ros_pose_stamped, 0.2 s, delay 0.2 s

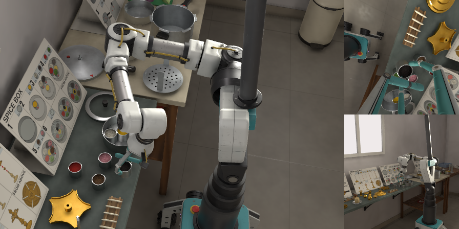R 371 97 101, 25 -6 -97, 94 -24 26, 64, tips 0 53 155, 28 14 200, -27 14 200. Camera 246 1029 1479, 0 -66 -76, -99 -9 8
pose: {position: {x: 0.3706, y: 0.0975, z: 0.1013}, orientation: {x: 0.784, y: 0.607, z: 0.082, w: 0.100}}
gripper: {position: 0.0644}
thumb: {thumb_x: 0.0000, thumb_y: 0.0535, thumb_z: 0.1546}
index: {index_x: 0.0278, index_y: 0.0145, index_z: 0.2003}
middle: {middle_x: -0.0275, middle_y: 0.0145, middle_z: 0.2003}

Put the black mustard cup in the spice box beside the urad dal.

pose: {position: {x: 0.3985, y: 0.0176, z: 0.1119}, orientation: {x: 0.823, y: 0.555, z: 0.068, w: 0.102}}
gripper: {position: 0.0500}
thumb: {thumb_x: 0.0000, thumb_y: 0.0536, thumb_z: 0.1544}
index: {index_x: 0.0130, index_y: 0.0124, index_z: 0.1974}
middle: {middle_x: -0.0128, middle_y: 0.0131, middle_z: 0.1974}
